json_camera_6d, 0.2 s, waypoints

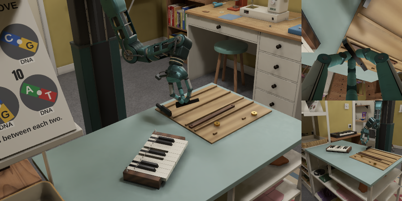R 143 -3 1508, 29 92 25, 82 -37 43, 8, tips 0 -10 151, 16 9 153, -7 4 152. Base. Camera 836, -6 -88 -47
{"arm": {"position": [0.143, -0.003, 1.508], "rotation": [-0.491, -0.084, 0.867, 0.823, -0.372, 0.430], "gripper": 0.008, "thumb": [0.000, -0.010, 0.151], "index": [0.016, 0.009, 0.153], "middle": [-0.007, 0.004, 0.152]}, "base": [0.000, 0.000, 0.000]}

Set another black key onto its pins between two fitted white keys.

{"arm": {"position": [0.148, 0.024, 1.460], "rotation": [-0.146, -0.105, 0.984, 0.927, -0.361, 0.099], "gripper": 0.000, "thumb": [0.000, -0.008, 0.150], "index": [0.010, 0.007, 0.151], "middle": [-0.003, 0.002, 0.149]}, "base": [0.000, 0.000, 0.000]}
